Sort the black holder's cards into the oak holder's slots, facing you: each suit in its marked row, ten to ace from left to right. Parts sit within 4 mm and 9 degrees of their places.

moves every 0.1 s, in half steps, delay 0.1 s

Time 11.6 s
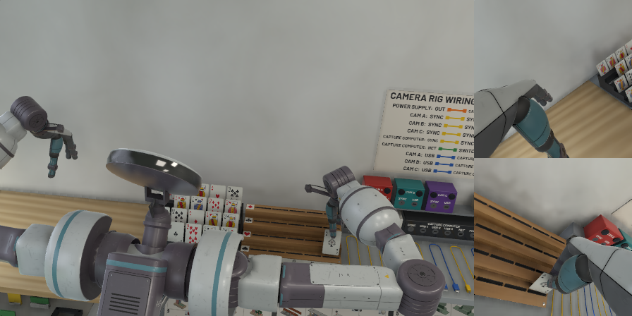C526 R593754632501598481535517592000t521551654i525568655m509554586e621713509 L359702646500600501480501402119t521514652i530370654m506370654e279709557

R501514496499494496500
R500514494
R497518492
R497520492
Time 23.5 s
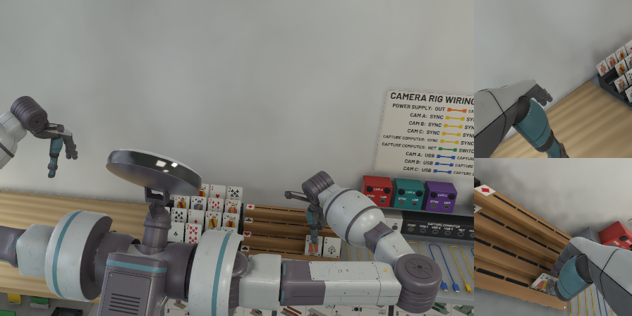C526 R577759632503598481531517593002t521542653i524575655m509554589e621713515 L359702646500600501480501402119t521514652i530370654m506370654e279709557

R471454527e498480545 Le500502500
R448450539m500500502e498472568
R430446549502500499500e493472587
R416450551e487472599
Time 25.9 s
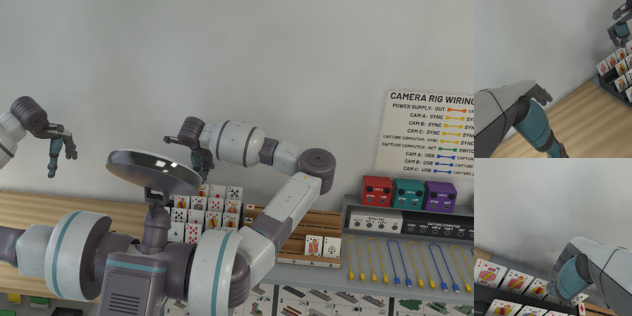C526 R475734682506600492534505594002t521542653i524575655m509554593e568685612 L359702646500600501480501402119t521514652i530370654m506370654e279709558

R498520494
R501510497
R499504498
hold
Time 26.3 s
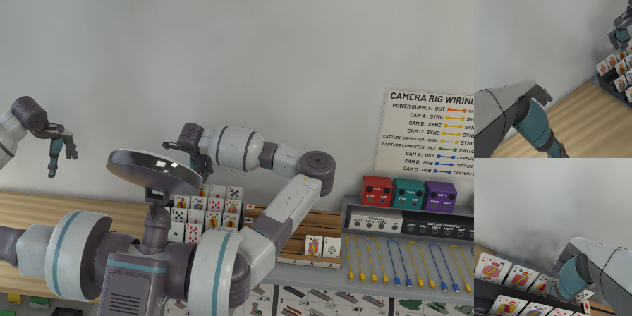C526 R474738681505600493534505594002t521542653i524575655m509554593e569688613 L359702646500600501480501402119t521514652i530370654m506370654e279709558

R500500500
Rt500501500i500497500
R499504498t500504500i501494500
R499508496i501494500
R499510496t500504500i501494500
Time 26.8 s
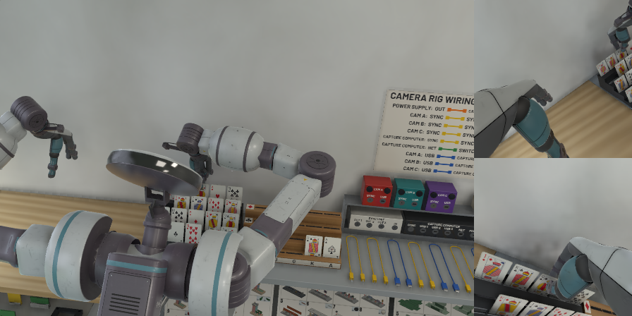C526 R474738681505600493534505594000t521544653i524571655m509554593e569688613 L359702646500600501480501402119t521514652i530370654m506370654e279709558

R499508496t500504500i501494500
Rt500504500
Rt500504500
Rt500501499i500497499
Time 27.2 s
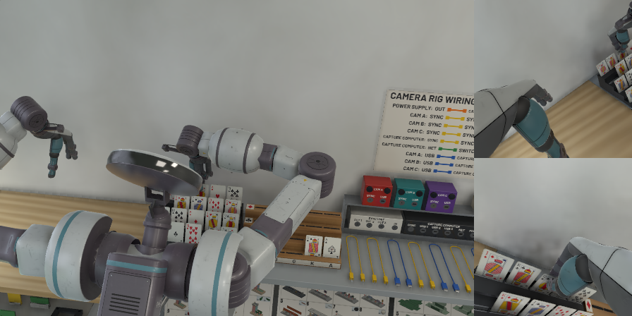C526 R474740680505600493534505594000t521548653i525566655m509554593e569689613 L359702646500600501480501402119t521514652i530370654m506370654e279709557

R500498500t500501499i500496499m500500497
R501490504t500503499i500495499m500500496
R503478508m500500496
R502458512t501504499m500500497
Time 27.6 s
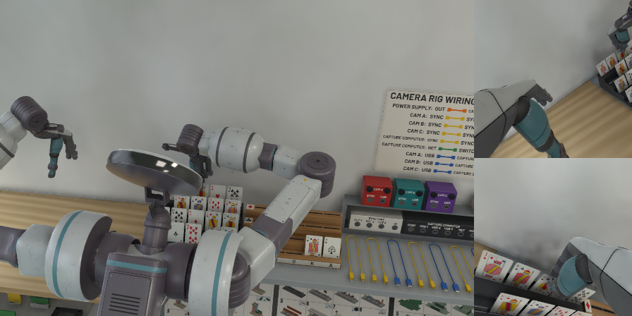C526 R474738681505600493534505594000t521548653i525564655m509554589e569688613 L359702646500600501480501402119t521514652i530370654m506370654e279709557

R502438518
R503416527
R505404528
R514408523
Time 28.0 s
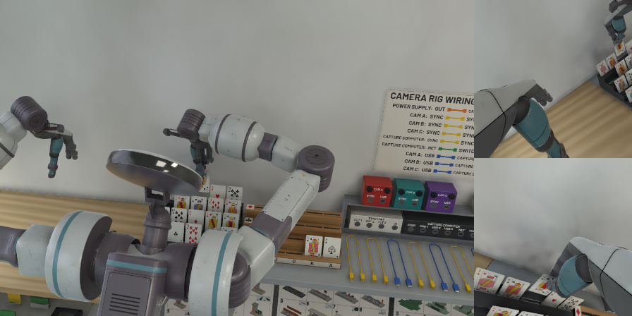C526 R475724685505600493534505594000t521548653i525565655m509554587e567683613 L359702646500600501480501402119t521514652i530370654m506370654e279709558

R528420514e502460482
R548440499498500501500
R566458484
R583480470498500501500
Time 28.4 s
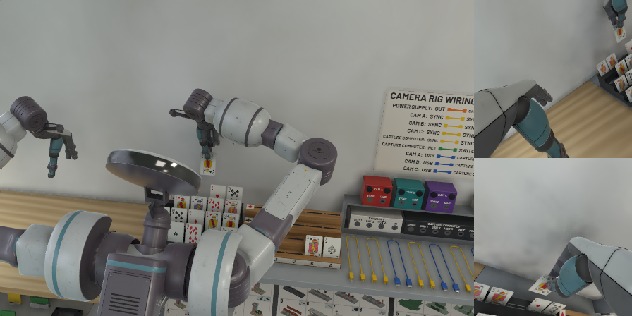C526 R482709687505600492534506594000t521548653i525565655m509554587e567675609 L359702646501600501480501402119t521514652i530370654m506370654e279709557

R594496460496500501500
R598512452494500502500
R597522450
R594530447494500502500e577530428
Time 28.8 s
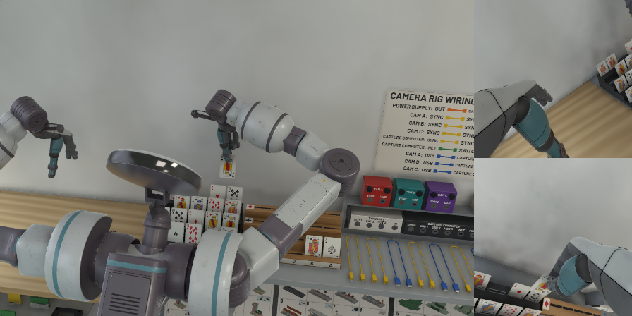C526 R501709678504599490534508594000t521548653i525565655m509554587e582678598 L359702646501600501480501402119t521514652i530370654m506370654e279709557

R592536446494500500500e570526426
R590540447494500500500
R588544447494500502500
R587548445494500502500
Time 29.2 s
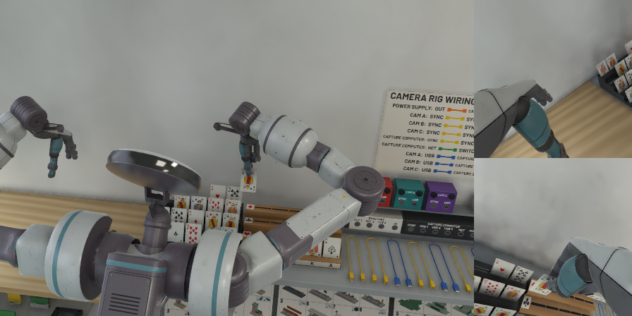C526 R520716667504599487533511594000t521548653i525565655m509554587e598685582 L359702646501600501480501402119t521514652i530370654m506370654e279709557

R585550446494500500500
R581552445494500500500
R579552446e546538411
R579556446496500501500e542538406
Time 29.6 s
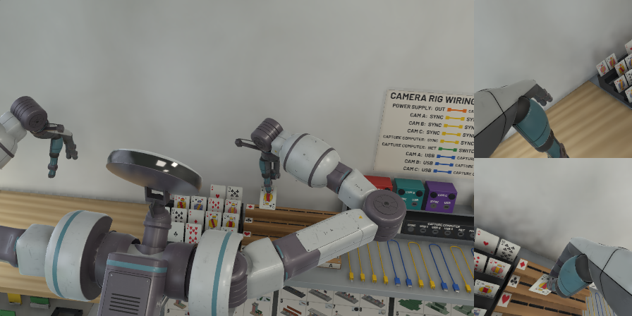C526 R538727656503599484533514593000t521548653i525565655m509554587e609694565 L359702646501600501480501402119t521514652i530370654m506370654e279709557

R579560446496500501500e537536403
R573562446496500501500
R565560449
R554560454
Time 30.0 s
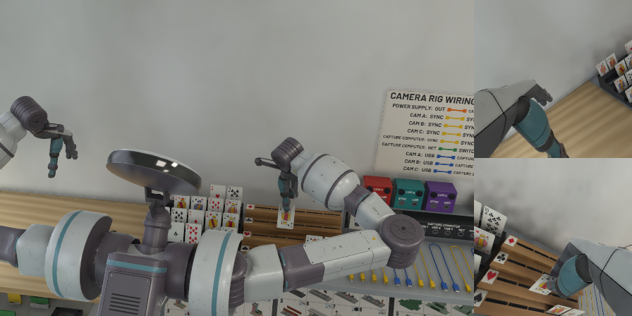C526 R554739644502598482533516593000t521548653i525565655m509554587e617702545 L359702646501600501480501402119t521514652i530370654m506370654e279709557

R540556463498500501500
R525550473
R511542482
R503530489
